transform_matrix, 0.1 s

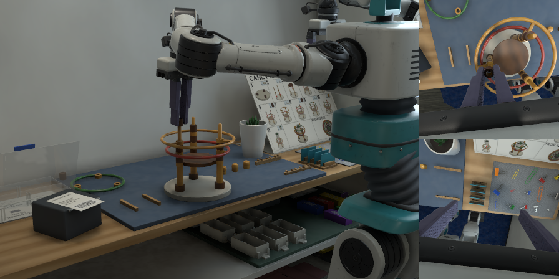R 435 -220 304, 0 0 -100, 0 -100 0, 128. L 408 388 226, 9 1 -100, 5 -100 0, 19. Base. Camera -804 1261 552, 75 -61 -25, -63 -78 0
right matrix: 1.000 0.000 0.000 0.435 0.000 -1.000 0.001 -0.220 0.000 -0.001 -1.000 0.304; gripper: 0.128
left matrix: 0.995 0.052 0.089 0.408 0.052 -0.999 0.005 0.388 0.089 -0.001 -0.996 0.226; gripper: 0.019
base: 0.000 0.000 0.000

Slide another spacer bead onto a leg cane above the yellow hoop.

left matrix: 0.995 0.052 0.089 0.408 0.052 -0.999 0.005 0.388 0.089 0.000 -0.996 0.214; gripper: 0.000
